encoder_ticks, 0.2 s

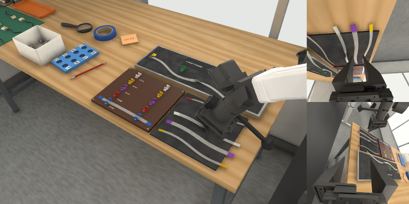R joints 12 -34 168 5 44 105, 231 -109 939, 30 80 -52, 87 0 50, 75. L joints 21 1 132 22 103 24, 363 204 867, 48 5 -87, -10 99 0, 29. Camera 165 659 1498, 49 -51 -71, -76 -64 -7
2184,1665,3954,2104,2551,3242,75,2289,2056,3544,2293,3219,2322,29

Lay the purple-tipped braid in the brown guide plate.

2184,1665,3954,2104,2551,3242,75,2332,2022,3621,2261,3244,2366,29
